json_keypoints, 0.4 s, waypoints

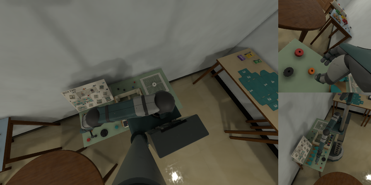R 162 627 828, 0 0 -100, 18 98 0, 37, tips 15 21 124, 24 73 125, 6 73 125. Base. Camera -8 153 1826, 34 -13 -93, -37 -93 0
{"arm": {"points": [161.7, 626.2, 948.3, 156.6, 598.6, 828.2, 167.0, 654.6, 828.4], "thumb": [15.3, 21.0, 124.4], "index": [23.5, 72.5, 125.2], "middle": [6.0, 73.3, 125.4]}, "base": [0.0, 0.0, 0.000]}

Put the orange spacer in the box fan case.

{"arm": {"points": [161.3, 625.9, 910.9, 156.3, 598.2, 790.8, 166.8, 654.4, 791.0], "thumb": [15.5, 21.0, 124.5], "index": [23.6, 72.7, 125.3], "middle": [6.5, 73.1, 125.2]}, "base": [-0.1, 0.0, 0.000]}
